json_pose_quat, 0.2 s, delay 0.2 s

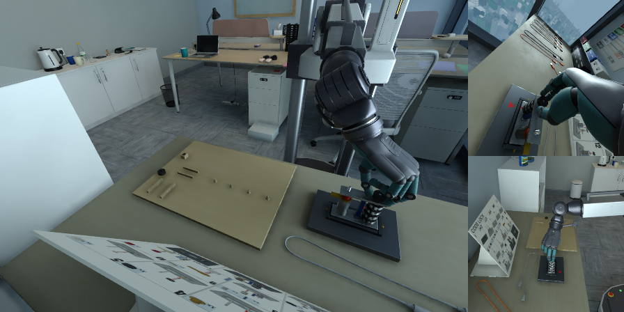R 722 194 111, 4 3 -100, 22 97 4, 21, tips 14 31 122, 24 68 123, 6 66 123, -9 32 78, -18 32 70. Base. Camera 1119 88 443, -70 -40 -59, -46 89 -6
{"arm": {"position": [0.722, 0.194, 0.111], "rotation": [0.019, 0.112, 0.993, 0.017], "gripper": 0.021, "thumb": [0.014, 0.031, 0.122], "index": [0.024, 0.068, 0.123], "middle": [0.006, 0.066, 0.123], "ring": [-0.009, 0.032, 0.078], "little": [-0.018, 0.032, 0.070]}, "base": [0.000, 0.000, 0.000]}

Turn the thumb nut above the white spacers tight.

{"arm": {"position": [0.721, 0.195, 0.111], "rotation": [0.026, 0.509, 0.860, 0.010], "gripper": 0.002, "thumb": [0.016, 0.043, 0.118], "index": [0.023, 0.062, 0.122], "middle": [0.006, 0.060, 0.121], "ring": [-0.009, 0.031, 0.074], "little": [-0.016, 0.031, 0.066]}}
